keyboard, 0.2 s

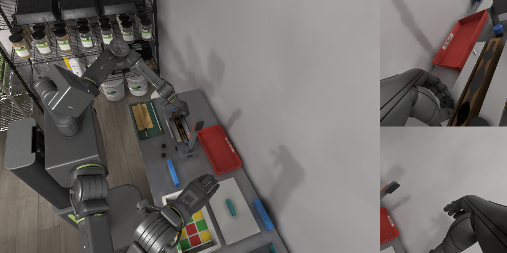R 67 635 245, 33 87 37, 57 -50 65, 81, tips 13 -10 103, 18 89 104, 3 90 105, -11 90 102, -24 88 86. L 20 1043 846, -1 100 0, -99 -1 12, 16, tips 9 -26 103, 20 -54 105, 6 -55 105, -9 -36 47, -18 -35 42. Base. Camera 1978, 5 80 59, 100 -7 0

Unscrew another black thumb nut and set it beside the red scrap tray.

L> d1 r1 q17 x15 thumb 0 1 1 index 0 -1 0
